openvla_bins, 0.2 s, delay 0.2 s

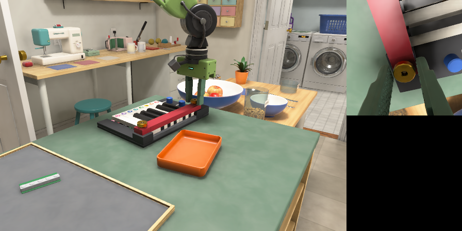R 66 -38 814, -1 93 37, -76 -25 60, 32. Camera 1158, 1 -93 -37

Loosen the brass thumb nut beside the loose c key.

128 128 128 128 153 138 36
